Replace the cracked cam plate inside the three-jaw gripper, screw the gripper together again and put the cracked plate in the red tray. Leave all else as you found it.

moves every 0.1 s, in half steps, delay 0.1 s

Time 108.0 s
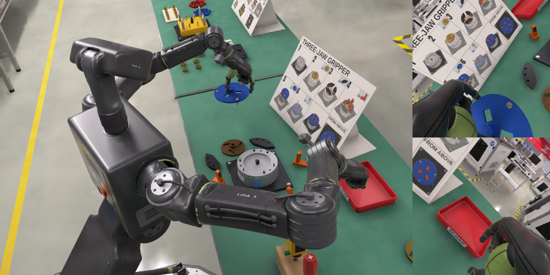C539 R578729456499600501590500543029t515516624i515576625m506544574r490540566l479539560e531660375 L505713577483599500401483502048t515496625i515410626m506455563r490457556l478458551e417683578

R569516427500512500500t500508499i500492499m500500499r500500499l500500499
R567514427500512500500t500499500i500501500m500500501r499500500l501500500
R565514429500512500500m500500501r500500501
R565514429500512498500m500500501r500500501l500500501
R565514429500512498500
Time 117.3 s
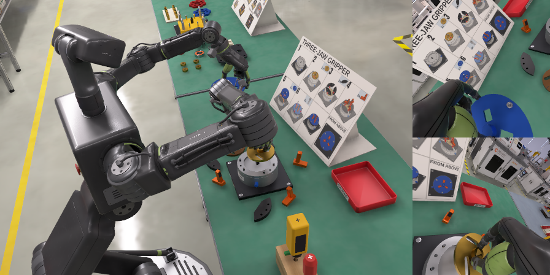C539 R515719501500600500589500455007t516532624i515562625m507545563r490543556l478542551e510647443 L502713587483599502403483515048t515496625i515410626m506455563r490457556l478458551e415683599

R494534501t502522492e503522516
R501518496e503512504
R500504498e500504502
Re500500500
R498494498
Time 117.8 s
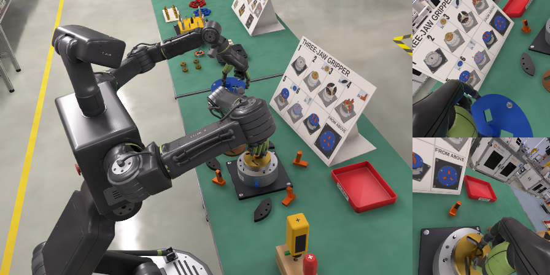C539 R514725502499600500588501453007t516532624i515562625m507545563r490543556l478542551e510650445 L502713586483599502403483515048t515496625i515410626m506455563r490457556l478458551e415683599

hold
hold
R499498496500498500500
R499502496500492500500
R499506496500492500500
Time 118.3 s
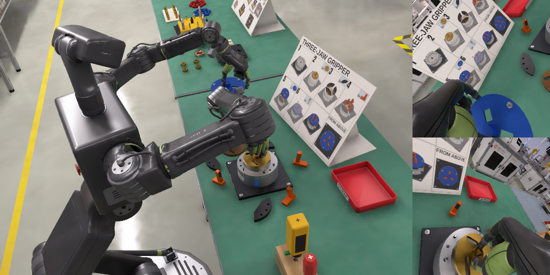C539 R514726502499600500590501456007t516532624i515562625m507545563r490543556l478542551e510650445 L502713587483599502403483515048t515496625i515410626m506455563r490457556l478458551e415683599

R499506496500496500500
R497506496
R498506498
R498506498
R500506498
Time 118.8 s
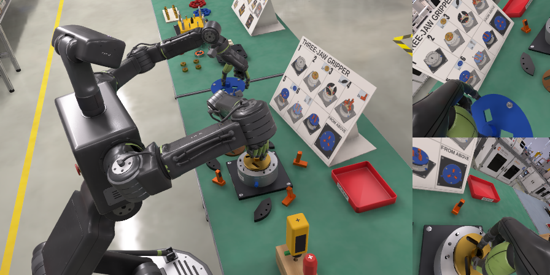C539 R514729502499600499590501457007t516532624i515562625m507545563r490543556l478542551e511651445 L502713587483599502403483515048t515496625i515410626m506455563r490457556l478458551e415683599

R500506498t501522492i504478491
R499506496
R497502496
hold
hold
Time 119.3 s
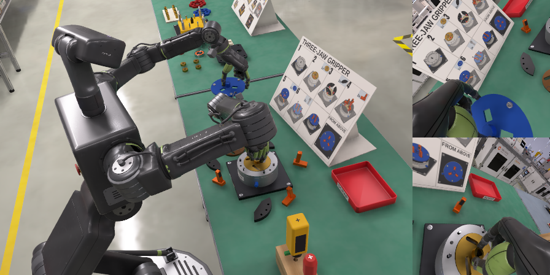C539 R514731502499600499590501457007t515532624i515562625m507545563r490543556l478542551e511652446 L502713587483599502403483515048t515496625i515410626m506455563r490457556l478458551e415683599

R500496498
R500498498t502517494i503483494
Rt501506499i501494499
R497494496t500499500i500501500
R497490496t500497500i500503500
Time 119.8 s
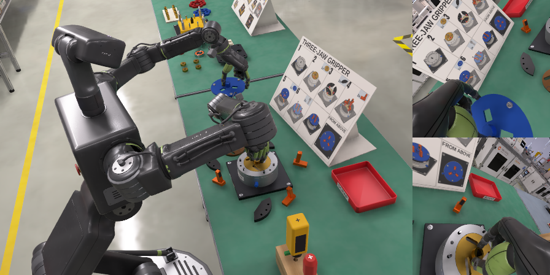C539 R514731502499600499590501457008t515531625i515564626m507545563r490543556l478542551e511653446 L502713587483599502403483515048t515496625i515410626m506455563r490457556l478458551e415683599

R500484498t500495500i500504500
R500458500t500485499i500514499m500499505r500498504l500499501
R501438504500498500500t501488500i500511500m500499506r500499504l501498505
R501454514500484500500m500500506r500498507l500499504
R503482524500470500500t500498500i500501500m500500506r500500504l500499503
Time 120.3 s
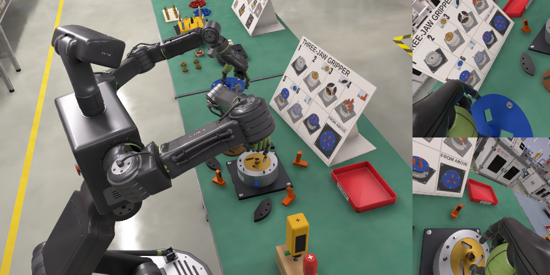C539 R514721504499600499592501462028t515517624i515577626m507544568r490541560l478540555e510647444 L502713587483599502403483515048t515496625i515410626m506455563r490457556l478458551e415683599

R506500529500464500500m500500505r500500503l500500502
R506508531502462500500m500500504r500500502
R506512531502462502500r500500502l501500502
R505510532502462500500r500500502
R505510532502462500500r500500502l500500502
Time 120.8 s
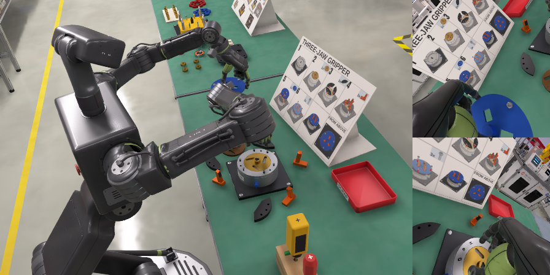C539 R516723513499600499600501496028t515517624i515576625m507544574r490541565l479540558e510648444 L502713586483599502403483515048t515496625i515410626m506455563r490457556l478458551e415683599

R505510534500462500500r500499501
R507510533500464500500r500499501
R507510533502464500500
R507510533502462500500l501499501
R506510531502462500500 Lt500480499
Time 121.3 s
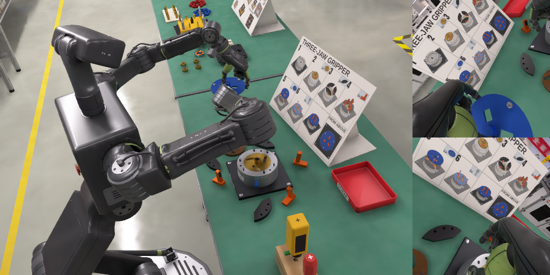C539 R518726523500600499595501531028t515517624i515576625m507544574r490540566l478539559e511651444 L502713587483599502403483515048t515496625i515410626m506455563r490457556l478458551e415683599

R505510532502464500500
R505510532502464500500
R505510534502462502500
R507510533502462502500
R506508531502464500500e500508508
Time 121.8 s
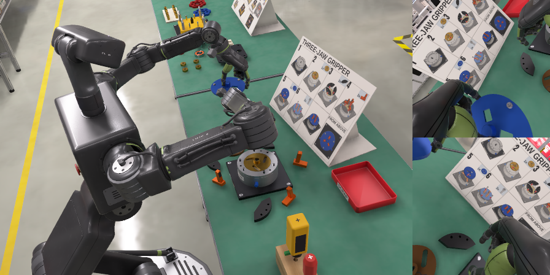C539 R519729531499600499581501559028t515517624i515576625m507544574r490540566l479539560e511654445 L502713587483599502403483515048t515496625i515410626m506455563r490457556l478458551e415683599

R505510532502464500500
R504512530502462500500
R503518524502464500500
R504536520502474500500
R504550518500484500500
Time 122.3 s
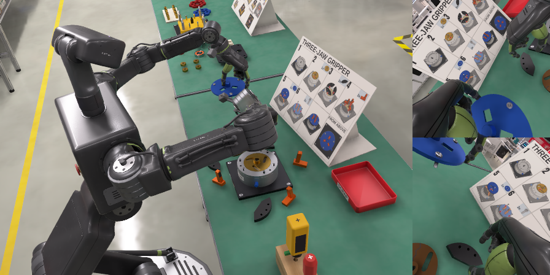C539 R521735540500600500555500583028t515517624i515576625m507544574r490540566l479539560e512660448 L502713587483599502403483515048t515496625i515410626m506455563r490457556l478458551e415683599

R500536510500492500500
R498510502
hold
hold
hold
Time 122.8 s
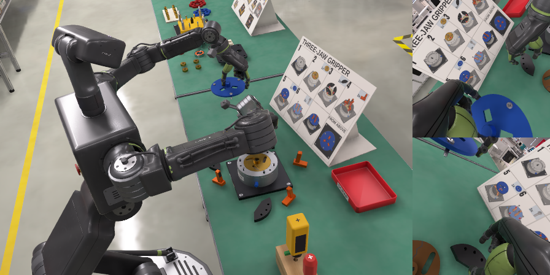C539 R521740542500600500552500585028t515517624i515576625m507544574r490540566l479539560e512663450 L502713586483599502403483515048t515496625i515410626m506455563r490457556l478458551e415683599

hold
R499514496502500502500t500498500i500503500
R499528494
R500530492i500502500
R499522496
R497512496
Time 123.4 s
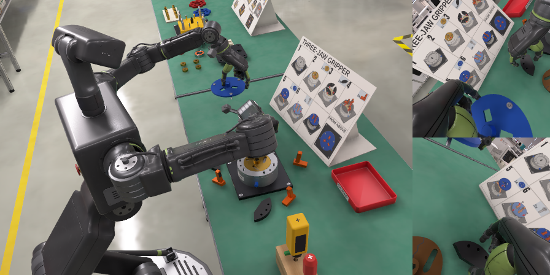C539 R521746541499600501552500585031t515515624i515579625m507544574r490540566l479539560e512667449 L502713587483599502403483515048t515496625i515410626m506455563r490457556l478458551e415683599

R498502498
hold
hold
Rt500505500i500495500
hold
Rt500505500
